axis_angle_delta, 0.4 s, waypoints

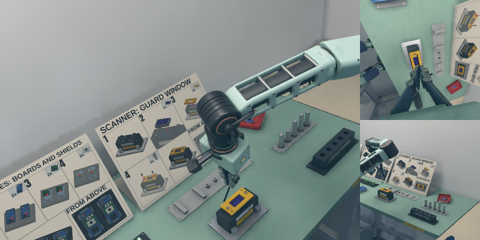R 470 95 180, 20 -21 -96, 97 15 17, 3. Camera 27 461 793, 71 -41 -57, -59 -79 -16

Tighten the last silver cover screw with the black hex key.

position: -0.5 2.1 -0.4; rotation: -0.46 -0.11 0.88 40.5; gripper: 0.0
